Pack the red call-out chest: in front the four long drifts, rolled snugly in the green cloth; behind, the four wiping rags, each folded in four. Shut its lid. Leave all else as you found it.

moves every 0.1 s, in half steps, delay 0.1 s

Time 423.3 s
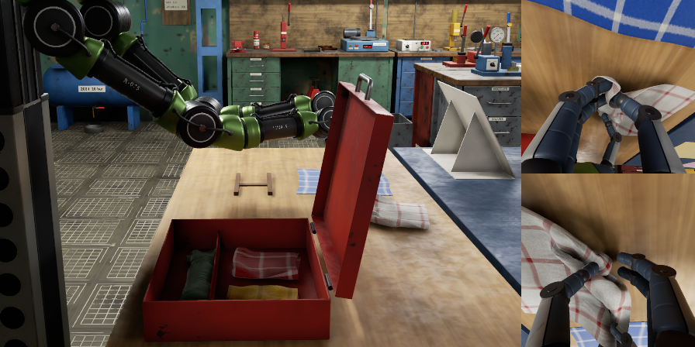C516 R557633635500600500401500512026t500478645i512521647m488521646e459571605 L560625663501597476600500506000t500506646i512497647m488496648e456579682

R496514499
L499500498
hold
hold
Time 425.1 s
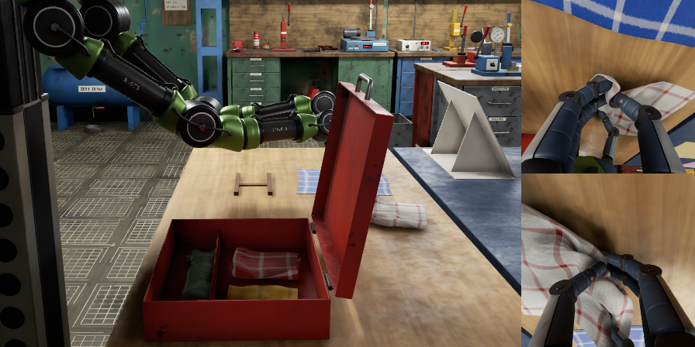C516 R557634635501600500401501512002t500489645i512507647m488509647e459570605 L560625663501597476600500506000t500506646i512497647m488496648e456579682

Rm500494499
Rm500494499
Rt500503499i500497498m500497499
Rt500509496i500492496m500494496
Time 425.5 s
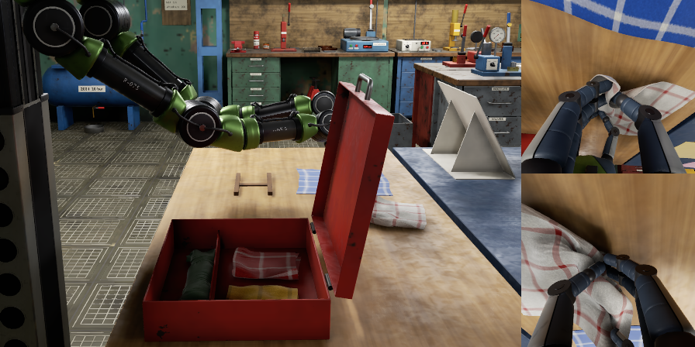C516 R557634635501600500401501512000t500487645i512502647m488504647e459570605 L560625663501597476600500506000t500506646i512497647m488496648e456579682

Rt500515493i500489494m500490494
Ri500490495m500490495
hold
hold
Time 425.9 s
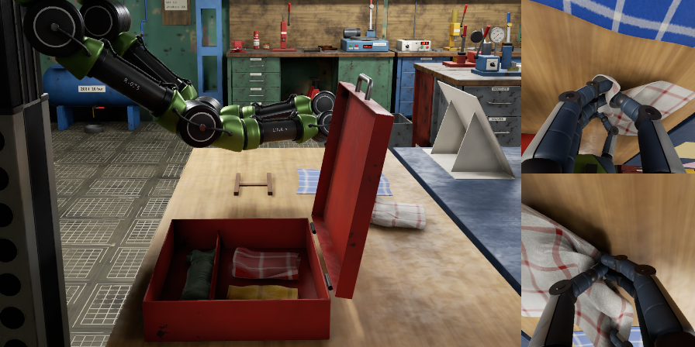C516 R557635635501600500401501512000t500492643i512499645m488500644e459570605 L560625663501597476600500506000t500506646i512497647m488496648e456579682

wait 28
R495490496 L498490499
R493478494t500504498i500499499m500500499 L499482498502500501500
R491460487t500488502i500518502m500518502 L497470495506500500500
R486448482t500474503i500534502m500527502 L496462493508500500500
